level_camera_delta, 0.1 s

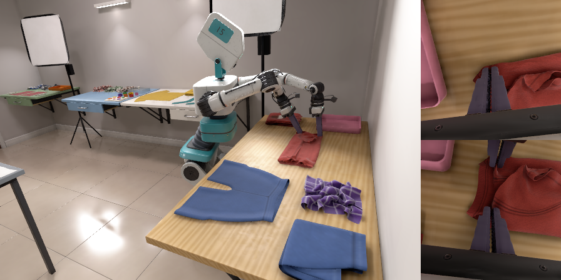R 478 569 1418, 43 87 -25, -49 0 -87, 4. L 575 572 1365, 12 99 -7, -48 0 -87, 3. Base. Camera 1369, -3 38 92, 100 8 0

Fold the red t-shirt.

R500501500500500501502 L500500500500500500502 B500500500
